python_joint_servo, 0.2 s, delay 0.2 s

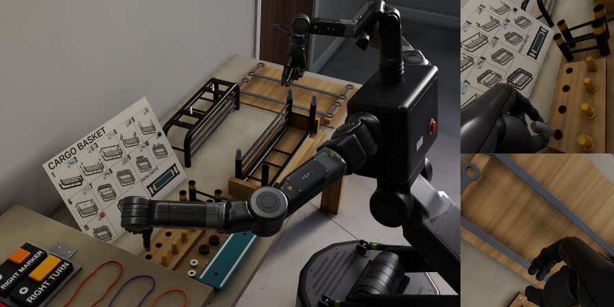R joints 97 56 -82 83 -80 88 -70, 556 -279 103, -8 77 -63, 7 -63 -78, 14, tips 15 32 125, 24 62 126, 6 61 125, -10 40 66, -21 39 59. L joints 63 77 -36 46 110 -88 -79, 449 648 91, 0 0 -100, -72 69 0, 4, tips 15 -32 124, 16 -59 125, 7 -44 67, -10 -40 60, -21 -40 54. Torso joints 152. Base. Camera -332 1403 1180, 45 -66 -60, -83 -56 0
right.servo_j([1.689, 0.977, -1.436, 1.443, -1.401, 1.534, -1.216])
right.gripper.move(0.014)
right.move_thumb(0.015, 0.032, 0.125)
right.move_index(0.024, 0.062, 0.126)
right.move_middle(0.006, 0.061, 0.125)
right.move_ring(-0.010, 0.040, 0.066)
right.move_little(-0.021, 0.039, 0.059)
left.servo_j([1.097, 1.337, -0.627, 0.799, 1.911, -1.529, -1.372])
left.gripper.move(0.004)
left.move_thumb(0.015, -0.032, 0.124)
left.move_index(0.016, -0.059, 0.125)
left.move_middle(0.007, -0.044, 0.067)
left.move_ring(-0.010, -0.040, 0.060)
left.move_little(-0.021, -0.040, 0.054)
torso.move(0.152)
base.move(0.000, 0.000, 0.000)

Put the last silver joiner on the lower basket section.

right.move_index(0.024, 0.061, 0.125)
right.move_middle(0.006, 0.061, 0.126)
left.servo_j([1.125, 1.448, -0.581, 1.058, 1.957, -1.612, -1.205])
left.gripper.move(0.000)
left.move_thumb(0.016, -0.045, 0.120)
left.move_index(0.018, -0.046, 0.121)
left.move_middle(0.007, -0.044, 0.064)
left.move_ring(-0.010, -0.041, 0.058)
left.move_little(-0.021, -0.041, 0.052)
